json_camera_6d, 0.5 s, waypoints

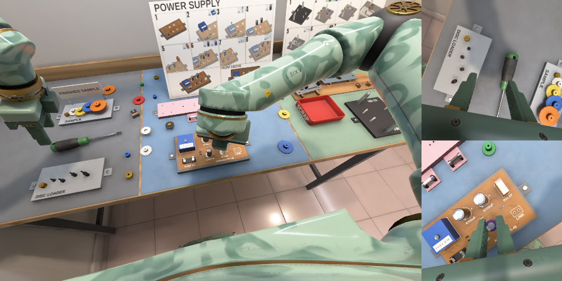R 34 -5 456, 7 21 98, 98 17 -11, 15. L -405 -22 402, -34 60 72, -35 -80 49, 46. Base. Head -12 58. Camera 464, 0 -53 -85
{"right": {"position": [0.034, -0.005, 0.456], "rotation": [0.193, -0.962, 0.191, 0.979, 0.175, -0.110], "gripper": 0.015}, "left": {"position": [-0.405, -0.022, 0.402], "rotation": [-0.872, 0.084, -0.483, -0.350, -0.795, 0.495], "gripper": 0.046}, "base": [0.000, 0.000, 0.000], "head": [-0.214, 1.008]}

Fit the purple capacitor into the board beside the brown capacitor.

{"right": {"position": [0.038, 0.019, 0.477], "rotation": [0.288, -0.942, 0.173, 0.951, 0.260, -0.167], "gripper": 0.000}, "left": {"position": [-0.405, -0.022, 0.402], "rotation": [-0.872, 0.084, -0.482, -0.350, -0.796, 0.494], "gripper": 0.046}, "base": [0.000, 0.000, 0.000], "head": [-0.213, 1.007]}
